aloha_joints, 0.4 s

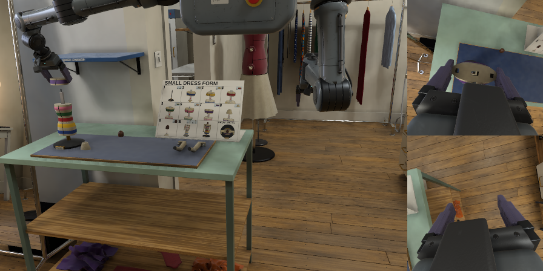R joints -17 6 -10 121 14 -74 -2, 429 -219 996, 50 0 -87, 0 -100 0, 94. L joints -53 72 60 41 -70 20 28, 224 856 1121, 57 1 -82, 2 -100 0, 90. Torso joints 611. Base. Camera -1108 -213 1327, 91 28 -30, 28 -96 -4
[-0.925, 1.254, 1.054, 0.720, -1.227, 0.341, 0.482, 0.95, -0.290, 0.098, -0.178, 2.115, 0.237, -1.293, -0.036, 1.00, 0.611, 0.000, 0.000, 0.000]

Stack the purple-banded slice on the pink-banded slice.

[-0.835, 1.243, 0.878, 0.697, -1.136, 0.393, 0.486, 0.85, -0.290, 0.098, -0.178, 2.115, 0.237, -1.293, -0.036, 1.00, 0.611, 0.000, 0.000, 0.000]
